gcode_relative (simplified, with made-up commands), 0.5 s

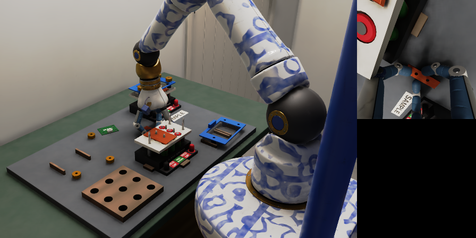R 504 -104 18, -15 0 -99, 99 0 -15, 24, tips 0 -19 133, 18 10 132, -18 10 132. Base. Camera -161 666 630, 53 -70 -48, -79 -61 2

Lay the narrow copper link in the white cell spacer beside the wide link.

G91 G1 X0.2 Y0.0 Z-0.6 A0.0 B0.0 C0.0 S6.2
M100 (thumb) 0.0 1.1 -1.5
M100 (index) -3.1 -1.0 -2.7
M100 (middle) 2.6 -2.0 -2.7
